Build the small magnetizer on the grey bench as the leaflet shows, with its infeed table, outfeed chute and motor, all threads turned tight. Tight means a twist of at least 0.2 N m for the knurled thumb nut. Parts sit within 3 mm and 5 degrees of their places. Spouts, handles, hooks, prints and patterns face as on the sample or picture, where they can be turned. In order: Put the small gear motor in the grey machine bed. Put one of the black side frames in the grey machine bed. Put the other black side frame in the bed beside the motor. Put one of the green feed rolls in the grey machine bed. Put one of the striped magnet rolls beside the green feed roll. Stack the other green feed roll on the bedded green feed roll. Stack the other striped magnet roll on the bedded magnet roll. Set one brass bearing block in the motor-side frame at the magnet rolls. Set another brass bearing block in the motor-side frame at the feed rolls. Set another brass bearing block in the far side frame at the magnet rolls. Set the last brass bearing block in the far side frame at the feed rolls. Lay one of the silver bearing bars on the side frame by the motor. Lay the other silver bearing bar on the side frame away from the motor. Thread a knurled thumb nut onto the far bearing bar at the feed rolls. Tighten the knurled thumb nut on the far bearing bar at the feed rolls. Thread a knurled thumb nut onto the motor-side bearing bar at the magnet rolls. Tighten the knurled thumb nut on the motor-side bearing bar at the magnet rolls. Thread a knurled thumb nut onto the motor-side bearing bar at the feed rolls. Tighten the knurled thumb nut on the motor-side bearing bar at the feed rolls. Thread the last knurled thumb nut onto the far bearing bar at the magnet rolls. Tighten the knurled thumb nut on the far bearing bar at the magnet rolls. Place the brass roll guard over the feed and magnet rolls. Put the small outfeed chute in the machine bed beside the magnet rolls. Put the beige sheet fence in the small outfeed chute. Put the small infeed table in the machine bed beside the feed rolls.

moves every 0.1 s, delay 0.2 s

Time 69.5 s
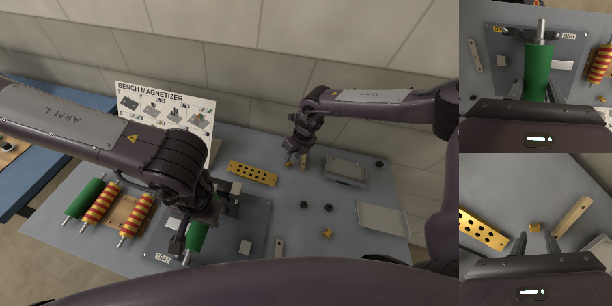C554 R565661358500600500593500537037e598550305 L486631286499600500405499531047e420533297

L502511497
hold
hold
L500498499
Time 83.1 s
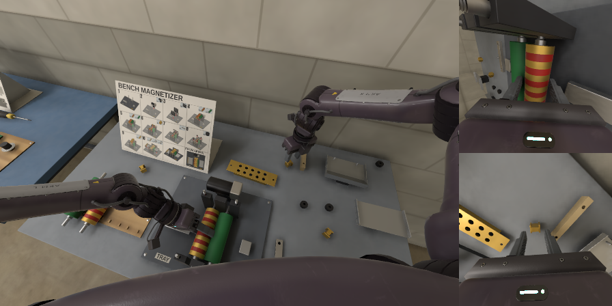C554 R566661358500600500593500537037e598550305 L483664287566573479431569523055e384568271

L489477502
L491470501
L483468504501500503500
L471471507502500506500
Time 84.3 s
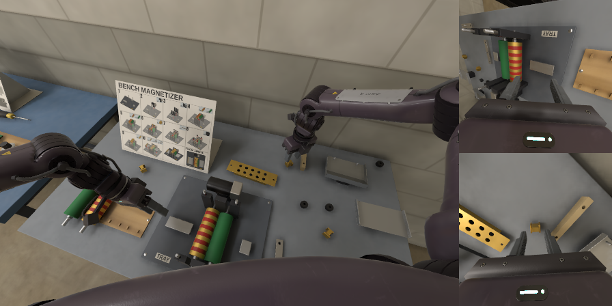C554 R566661358500600500593500537037e598550305 L446642298548587485418550527062e373551251

L448500514502500509500
L448500514503500510500
L448500514503500510500e500493502
L448499513503500510500
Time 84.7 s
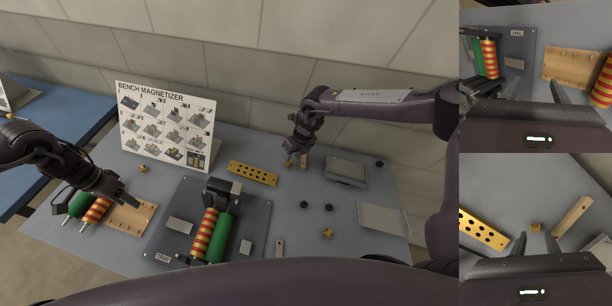C554 R566661358500600500593500537037e598550305 L423642304536593489412537528062e372550247

L448500513503501510500
L449503513503500510500
L450507514503500510500
L450511513503500510500
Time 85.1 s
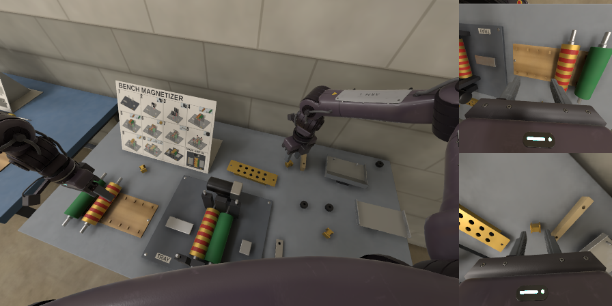C554 R566661358500600500593500537037e598550305 L399642311522597493407523530062e372548247

L453516513504500510500
L458520511503500510500
L471521508502500507500
R501499499 L486519504502500504500
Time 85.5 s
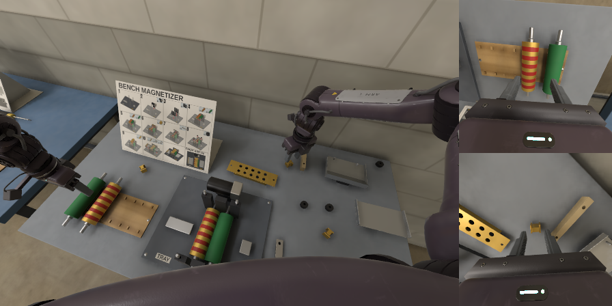C554 R566661358500600500593500537037e598550305 L377648317508600498405508531062e373549250

L496511501
L500503499
hold
hold
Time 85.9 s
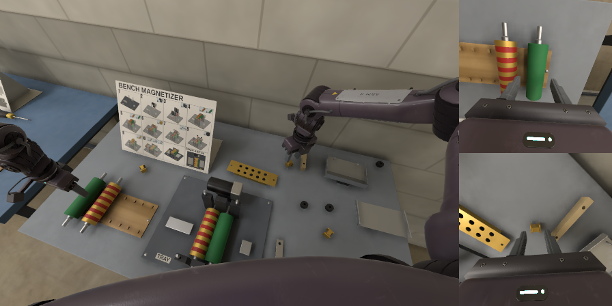C554 R566661358500600500593500537037e599550304 L369656319501600500405501531062e374551253

hold
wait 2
L501498499
hold
hold
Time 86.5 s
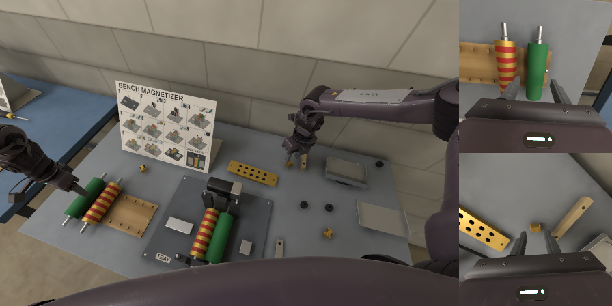C554 R566661358500600500593500537037e598550305 L369656319501600500405501531062e374551253

hold
L501507499
L501516499
L502521499
L502521500
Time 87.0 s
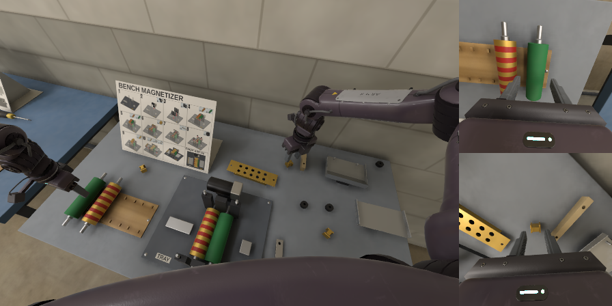C554 R566661358500600500593500537037e598550305 L369657320501600500405501531062e374551254

L501519499
L501516499
L501509499
hold
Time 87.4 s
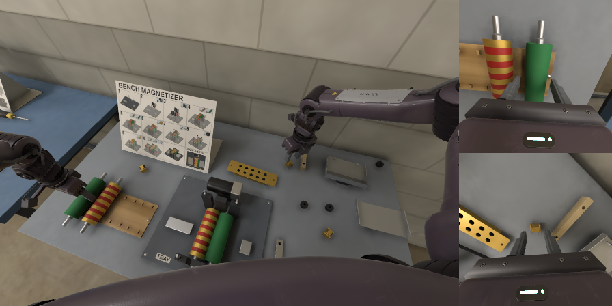C554 R566661358500600500593500537037e598550305 L369665320501600500405501531062e376555257

hold
L501498499500500501460
L501498499500500501460
L501499499500500500460
